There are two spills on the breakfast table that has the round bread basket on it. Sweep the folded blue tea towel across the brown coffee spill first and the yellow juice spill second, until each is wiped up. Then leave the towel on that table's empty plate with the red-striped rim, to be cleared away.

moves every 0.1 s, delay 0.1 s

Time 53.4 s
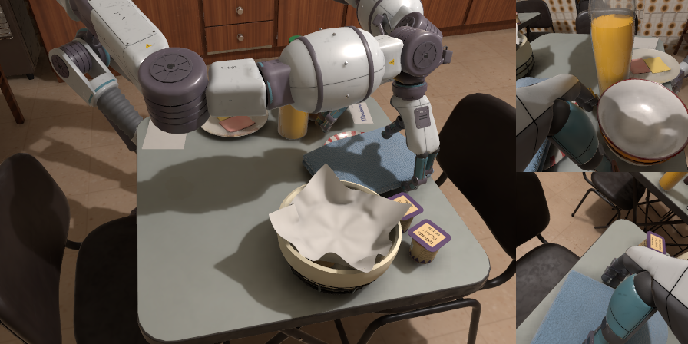C542 R579659435488593535531537412107t521494653i530621654m506622655e464603415 L554661486481591538573488567119t522514652i530370654m506370654e565617589

L500506499499502499500
L501505497498502498500
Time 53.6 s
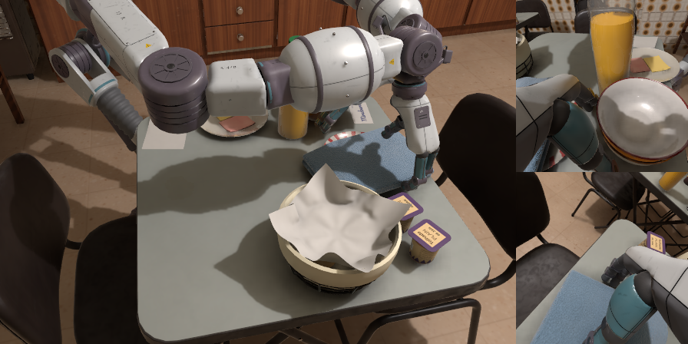C542 R579659435488593535531537412107t521494653i530621654m506622655e464603415 L554662486481591538574488566119t522514652i530370654m506370654e565617588

L501504497498502497500
L501504497498503497500
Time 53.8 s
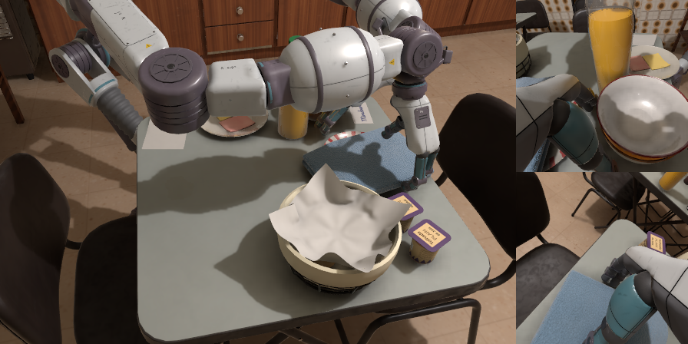C542 R579659435488593535531537412107t521494653i530621654m506622655e464603415 L554664486483591537575488565119t522514652i530370654m506370654e565617588

L501503497497503497500
L502502496496502496500
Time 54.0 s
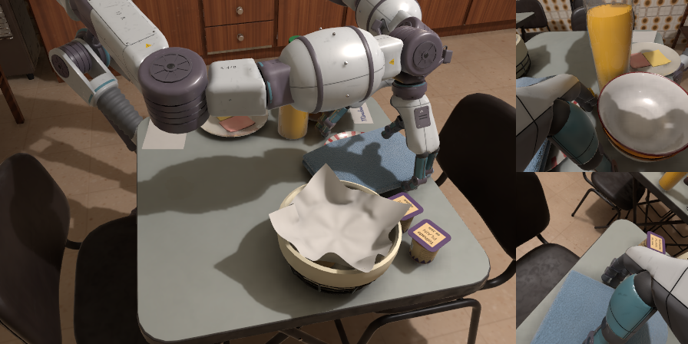C542 R579659435488593535531537412107t521494653i530621654m506622655e464603415 L555664485486592536576487564119t522514652i530370654m506370654e565617588

L504500497495502495500
L504500497495502495500
